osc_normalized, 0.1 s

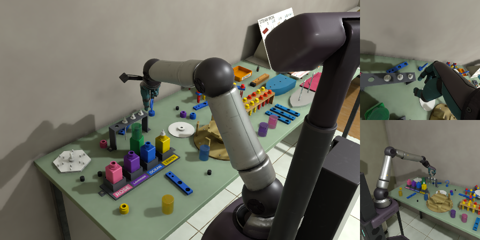R 661 -122 163, 0 0 -100, 81 -58 0, 11, tips 15 28 124, 15 66 126, 6 43 74, -10 40 65, -22 39 59. Base. Camera -188 667 880, 53 -63 -56, -74 -67 5

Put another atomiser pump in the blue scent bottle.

[0.052, -0.017, -0.037, 0.000, 0.000, 0.000, 0.77, 0.000, 0.000, 0.000, 0.000, 0.000, 0.000, 0.000, 0.000, 0.000, 0.000, 0.000, 0.000, 0.000, 0.000, 0.000, 0.000, 0.000, 0.000]
